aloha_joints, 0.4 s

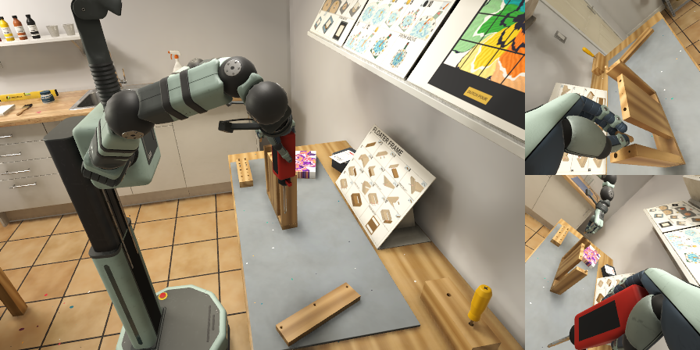R joints 146 37 27 51 56 -88 -127, 513 -352 472, 4 14 -99, 34 93 15, 25, tips -17 18 97, 17 51 103, 6 61 105, -12 60 102. L joints 111 50 85 105 59 -15 -83, 500 143 294, -1 0 -100, -54 84 0, 2, tips 13 -33 105, 20 -46 105, 6 -48 106, -8 -34 54. Torso joints 835. Base. Camera 447 -993 816, 4 85 -53, 99 -8 -7
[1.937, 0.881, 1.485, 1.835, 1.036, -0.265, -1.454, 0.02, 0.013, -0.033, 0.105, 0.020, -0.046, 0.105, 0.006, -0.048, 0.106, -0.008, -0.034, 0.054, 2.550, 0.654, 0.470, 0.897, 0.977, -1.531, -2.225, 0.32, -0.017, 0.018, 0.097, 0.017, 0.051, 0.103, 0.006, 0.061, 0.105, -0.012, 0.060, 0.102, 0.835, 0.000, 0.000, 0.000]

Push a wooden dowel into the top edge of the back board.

[1.925, 0.617, 1.503, 1.697, 1.014, -0.202, -1.342, 0.00, 0.013, -0.035, 0.104, 0.020, -0.045, 0.105, 0.006, -0.047, 0.105, -0.008, -0.034, 0.053, 2.554, 0.653, 0.468, 0.897, 0.978, -1.532, -2.225, 0.13, 0.008, 0.064, 0.079, 0.017, 0.030, 0.092, 0.005, 0.045, 0.099, -0.010, 0.051, 0.099, 0.835, 0.000, 0.000, 0.000]
